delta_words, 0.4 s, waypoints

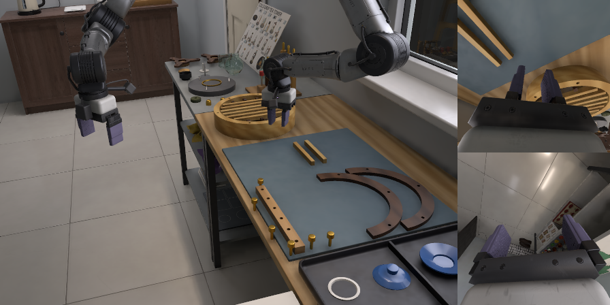R -341 471 1024, 0 100 0, 83 0 -56, 94. L 133 574 1300, 0 100 0, -90 0 43, 32. Base. Camera 669, -2 46 89, 100 4 0

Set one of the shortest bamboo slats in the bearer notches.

R right 0 L right 51 near 66 ccw 27 B500500500
